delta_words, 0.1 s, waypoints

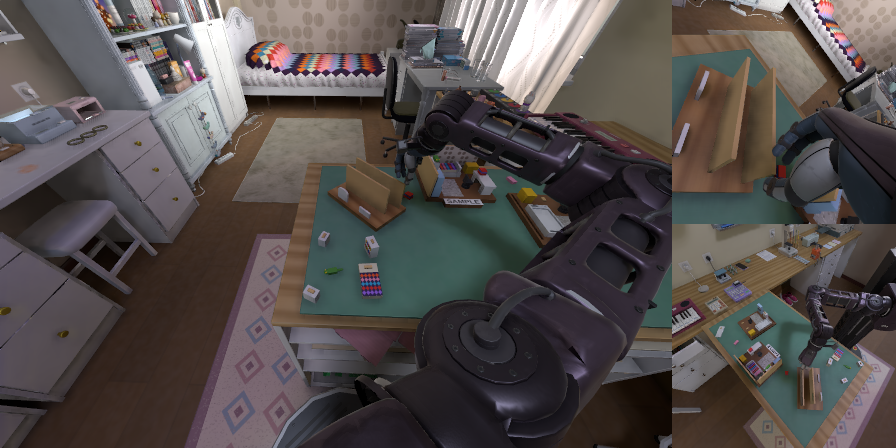R 175 333 487, 5 100 -4, -18 5 98, 22, tips 12 22 104, 20 56 105, 5 57 105, -8 34 55, -18 33 50. Base. Head -38 46. Camera 471, 0 72 69, 100 0 0

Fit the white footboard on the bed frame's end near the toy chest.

R left 12 down 4 near 2 tipaway 1 ccw 13 tipright 2t500500500i500501500m500501500r500500501l500500501 B501501500 E501500
